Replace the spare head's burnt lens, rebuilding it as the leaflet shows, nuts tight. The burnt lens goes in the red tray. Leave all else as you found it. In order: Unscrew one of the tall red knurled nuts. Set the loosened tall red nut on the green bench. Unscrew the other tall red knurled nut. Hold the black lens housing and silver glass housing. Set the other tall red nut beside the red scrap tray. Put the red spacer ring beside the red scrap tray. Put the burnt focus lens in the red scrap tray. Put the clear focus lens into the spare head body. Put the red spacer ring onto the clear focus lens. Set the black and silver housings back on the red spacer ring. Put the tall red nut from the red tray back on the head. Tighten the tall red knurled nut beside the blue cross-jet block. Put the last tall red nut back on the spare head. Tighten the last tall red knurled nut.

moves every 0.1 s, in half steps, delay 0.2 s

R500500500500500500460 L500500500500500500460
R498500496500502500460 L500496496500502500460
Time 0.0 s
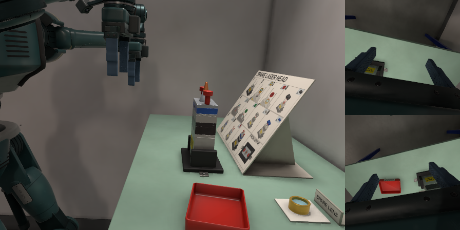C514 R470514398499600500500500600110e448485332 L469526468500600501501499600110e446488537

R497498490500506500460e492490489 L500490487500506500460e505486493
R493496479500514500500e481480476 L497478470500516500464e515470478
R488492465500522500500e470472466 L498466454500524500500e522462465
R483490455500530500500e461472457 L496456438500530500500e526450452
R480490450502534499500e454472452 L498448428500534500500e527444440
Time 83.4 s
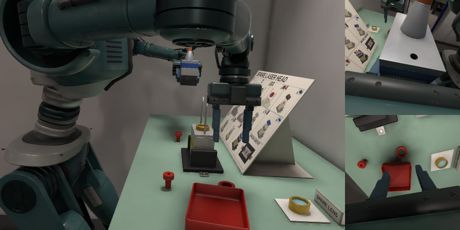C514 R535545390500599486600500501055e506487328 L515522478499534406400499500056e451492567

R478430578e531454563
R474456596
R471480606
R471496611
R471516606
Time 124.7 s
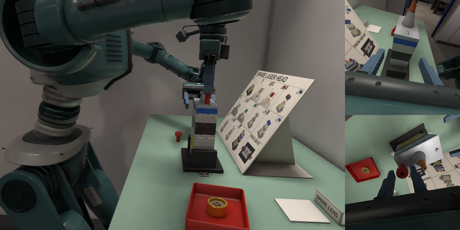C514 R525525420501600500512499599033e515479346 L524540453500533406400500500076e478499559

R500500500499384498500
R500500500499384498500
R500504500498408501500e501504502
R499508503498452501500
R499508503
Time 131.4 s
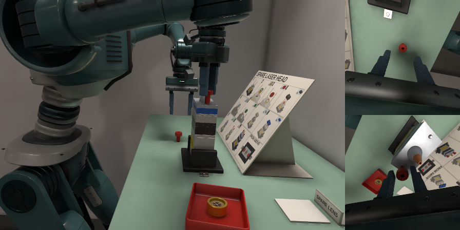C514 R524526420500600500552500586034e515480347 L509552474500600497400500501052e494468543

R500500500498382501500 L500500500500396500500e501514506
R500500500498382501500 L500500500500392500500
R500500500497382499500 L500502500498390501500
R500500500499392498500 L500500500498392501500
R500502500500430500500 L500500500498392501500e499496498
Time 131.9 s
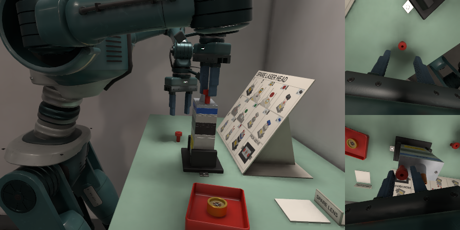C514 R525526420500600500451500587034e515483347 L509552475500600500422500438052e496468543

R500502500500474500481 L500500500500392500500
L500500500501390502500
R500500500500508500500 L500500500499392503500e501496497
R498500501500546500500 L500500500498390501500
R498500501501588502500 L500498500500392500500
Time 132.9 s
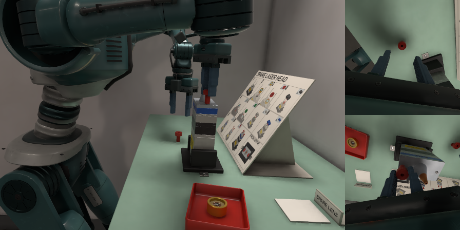C514 R525527420501600500470500595024e515483347 L509552475500600500586500449052e496467542

R497500504503618501500 L500534500
R497500504504618500500 L500530500e510528501
R497500504504618500500 L500520500e506530506
R498500505504618500500
R498500505504618500500
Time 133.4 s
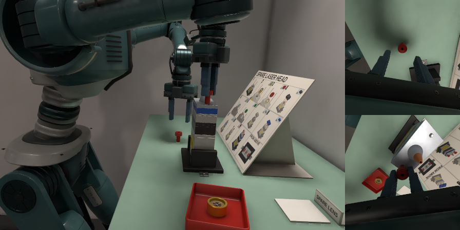C514 R525527420500600499568501574024e515479347 L509559475500600500591500459052e498471541

R498500505504616498500 L500500500
R498500505504618498500e495478498
R500500504504618498500
R500500504502618499500
R500500504502618499500
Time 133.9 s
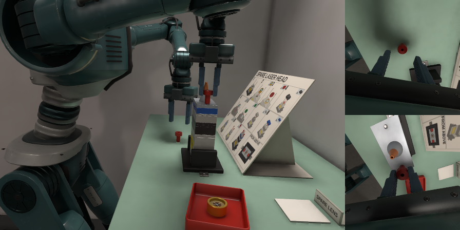C514 R524527420500600499598500478024e514475346 L509560474500600500591500459052e498474542

R500498504502618499500
R502498504502618499500
R502498504504618498500
R502498504504618498500e493478499
R502498504502616499500
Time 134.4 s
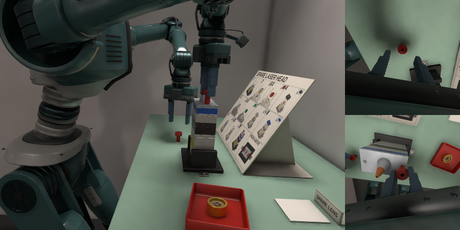C514 R524527420500600499530499405024e513471347 L509560475500600500591500459052e498474542

R502498504502616499500
R502498504502616499500
R501498502504618498500e491474500
R501498502504610498500
R501498502502570499500
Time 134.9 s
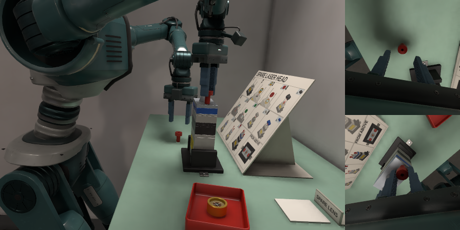C514 R524527420500600499432499426024e512466347 L509560475500600500591500459052e498474542

R501498502502528499500
hold
hold
R501498502502500499514
R501498502502500499509
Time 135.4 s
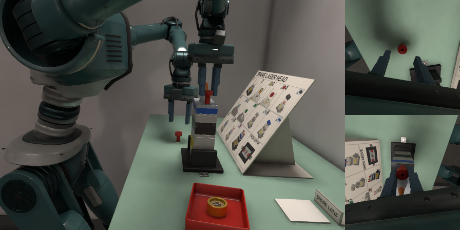C514 R524527420500600499404500471024e510463348 L509560475500600500591500459052e498474542

hold
hold
hold
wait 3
R499500498500492500500
R499500498500454500500
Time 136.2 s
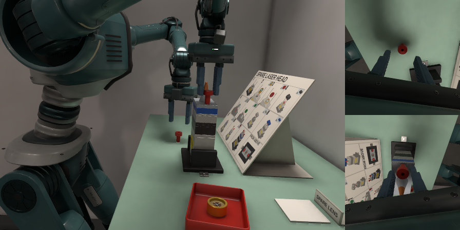C514 R525527421500600500404500471033e510463347 L509560475500600500591500459052e498473542

R500502500498410501500
R500502500497388499500
R500500500497384499500
R500500500500384500500
R500500500500384500500e504516498
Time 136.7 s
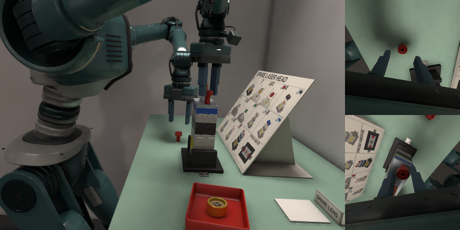C514 R524527420500600500432500427033e512466347 L509560475500600500591500459052e498474542

R500500500498384501500
R500500500497382499500
R500500500499382498500
R500500500500382500500
R500500500498384501500
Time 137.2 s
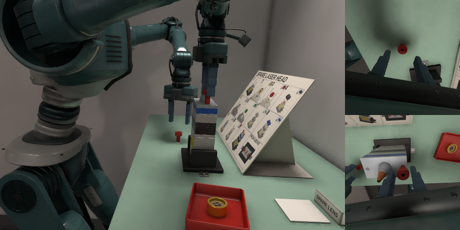C514 R524527420500600500529500404033e513471347 L509560475500600500591500459052e498474542

R501502502497384499500e505512504
R500500500499384498500
R497500499500382500500
R500500500498382501500
R500500500497384499500
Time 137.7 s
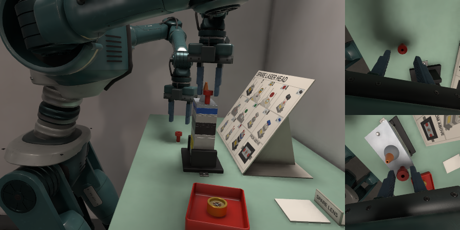C514 R525527420501600500597499477033e514475347 L509560475500600500591500459052e498474542

R500500500497384499500e502508499
R500500500500384500500
R500500500500384500500
R500502500498382501500
R500500500497382499500
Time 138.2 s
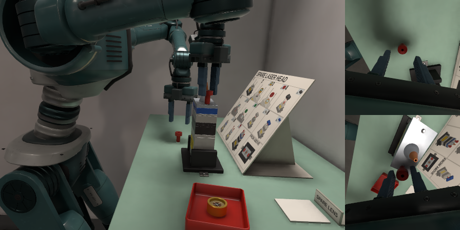C514 R524527420501600500568499573033e515479347 L509560475500600500591500459052e498474542

R500500500497384499500
R500500500498382501500e502506504
R500500500500382500500
R500500500500384500500
R500500500499392498500
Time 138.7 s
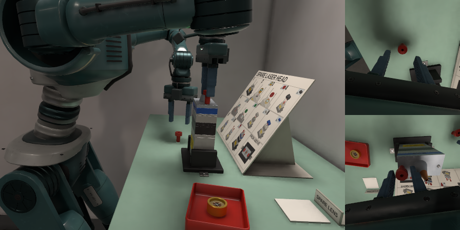C514 R524527420500600500471500596033e515483347 L509560475500600500591500459052e498474542

R500500500497430499500
R498502501500472500500
hold
R500500500500500500500
hold
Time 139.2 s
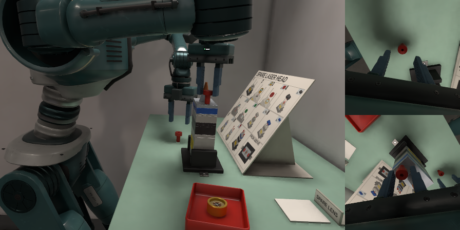C514 R524527420500600500414500551033e516485347 L509560475500600500591500459052e498474542

R500500500500500500481
hold
hold
hold
hold
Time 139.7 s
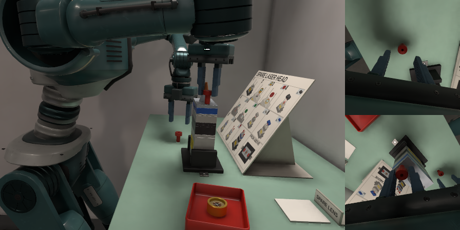C514 R525527420501600500414500551025e516485347 L509560475500600500591500459052e498474542

hold
R496500502500526500500
R496500502500570500500
R496500502501604502500
R496500502501616502500e498484501
R496500502503616501500
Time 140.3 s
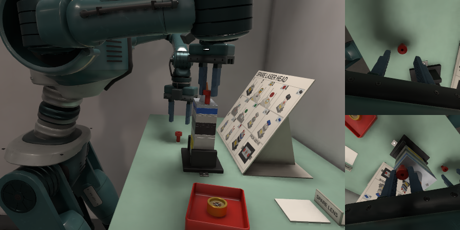C514 R525527420501600500427500569024e516484347 L509560475500600500591500459052e498474542

R497500504503618501500
R497500504503618501500
R496500505503618501500
R496500505504618500500
R496500505504618500500e495484496
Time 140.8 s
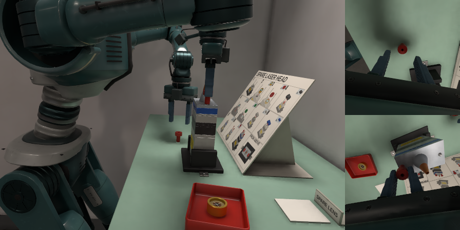C514 R525527420501600499522501598024e515481347 L509560474500600500591500459052e498474542

R498500505504618500500
R498500505504618500500
R498500505504618498500
R498500505504618498500
R498500505502618499500
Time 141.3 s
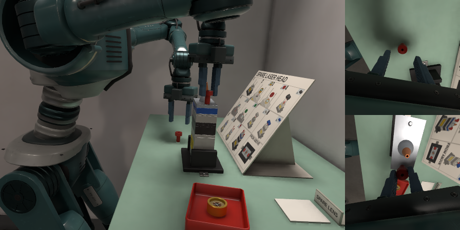C514 R525527420500600499595500530024e514478346 L509560474500600500591500459052e498474542

R498500505502616499500e496480502
R500500504502618499500
R500500504504620498500
R500500504504618498500
R500500504502618499500
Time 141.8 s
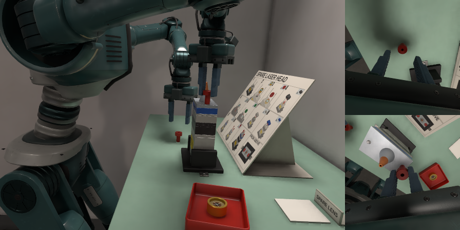C514 R524527420500600499574500433024e513474346 L509560474500600500591500459052e498474542

R500500504503618501500e495478503
R502500504503618501500
R502498504502618499500
R502498504502618499500
R502498504504618498500
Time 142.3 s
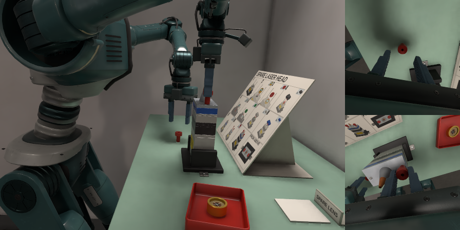C514 R524527420500600499478499402024e512469347 L509560475500600500591500459052e498474542

R501498502504618498500
R501498502504592498500
R501498502502548499500
hold
hold
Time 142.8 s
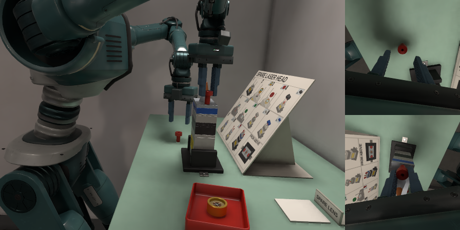C514 R524527420500600500406500465024e511465347 L509560475500600500591500459052e498474542

hold
R501498502502500499514 L500512500500498500492
R501498502502492499510 L498526501e505528504
R500500500499452498500e500502500 L499544503e507546505
R499502498497410499500 L501552502e507556505
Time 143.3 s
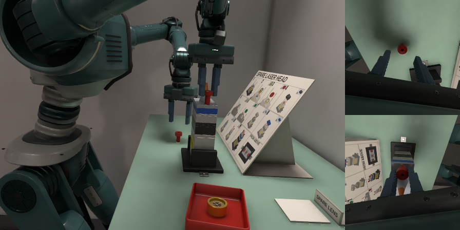C514 R524527420500600500404500471029e511464347 L509560475500600500591500459052e498474542

R500500500497388499500 L500548500e506550503
R500500500498384501500 L500534500500500500471e504534503
R500500500500384500500 L500518500e501520502
R500502500500384500500 Le500508500
R499502498497382499500
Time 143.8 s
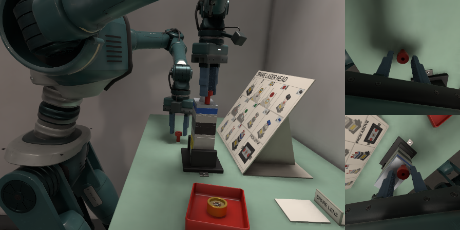C514 R524527421500600500449500414034e512467347 L509571475500600500591500459035e500486542

R500500500497382499500
R500500500497384499500
R500500500500384500500 L500498500
R500500500500382500500e503512496 L500488500
R500500500498384501500 L500472500
